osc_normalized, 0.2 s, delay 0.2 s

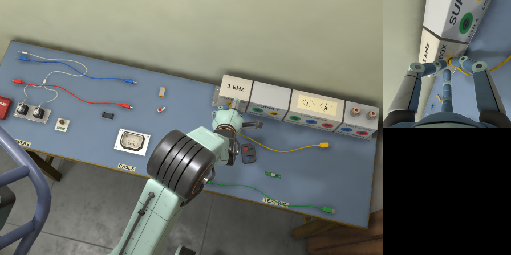R 553 -94 83, 78 6 -62, -63 12 -77, 15, tips 0 -10 143, 16 8 145, -16 9 146. Base. Camera 34 -135 1323, 31 11 -94, 34 -94 1

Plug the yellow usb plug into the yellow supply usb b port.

[-0.021, -0.254, 0.036, 0.028, 0.110, -0.181, 0.45, 0.000, 0.000, 0.000, 0.000, 0.000, 0.000, 0.000, 0.000, 0.000, 0.000, 0.000, 0.000]
